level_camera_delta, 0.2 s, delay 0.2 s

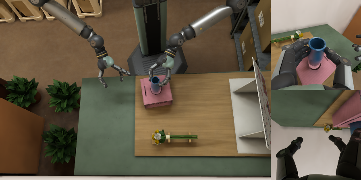R -260 1183 488, 30 56 -77, 93 1 37, 75, tips 0 -48 145, 23 101 131, 0 45 147, -23 99 132. L -21 1146 465, -48 37 -80, -86 -1 51, 42, tips 0 31 144, 23 -23 146, 0 -28 147, -23 -31 147. Base. Camera 2176, -11 93 34, 99 11 0

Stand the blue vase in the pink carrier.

R500500500500500500501t500500500i500502498m500500500r500503497 L500544501500500500485t500485497i500509498m500510498r500508499 B500500500
